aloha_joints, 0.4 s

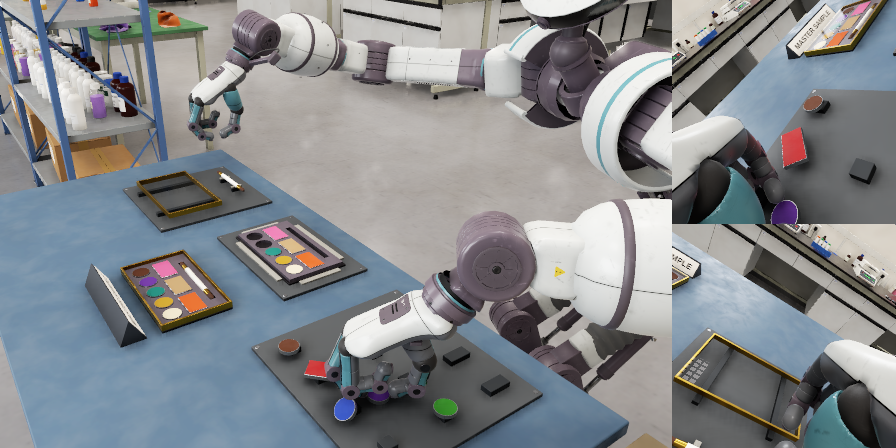R joints 117 49 -66 95 70 -73 24, 871 -234 103, 1 1 -100, 95 32 2, 4, tips 24 41 133, 27 75 135, 8 54 93. L joints -23 90 58 110 81 -53 14, 678 536 4, 1 0 -100, -99 15 -1, 10, tips 25 -35 133, 27 -78 135, 8 -54 88. Torso joints 277. Camera 834 1114 554, -15 -88 -45, -98 17 0
[-0.395, 1.575, 1.020, 1.913, 1.417, -0.922, 0.252, 0.09, 0.025, -0.035, 0.133, 0.027, -0.078, 0.135, 0.008, -0.054, 0.088, 2.049, 0.863, -1.145, 1.649, 1.224, -1.276, 0.423, 0.03, 0.024, 0.041, 0.133, 0.027, 0.075, 0.135, 0.008, 0.054, 0.093, 0.277]

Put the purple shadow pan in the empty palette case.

[-0.366, 1.587, 1.034, 1.921, 1.428, -0.962, 0.267, 0.00, 0.026, -0.050, 0.127, 0.029, -0.065, 0.129, 0.008, -0.054, 0.083, 2.048, 0.863, -1.145, 1.649, 1.224, -1.276, 0.422, 0.03, 0.024, 0.041, 0.133, 0.027, 0.076, 0.136, 0.008, 0.055, 0.093, 0.277]
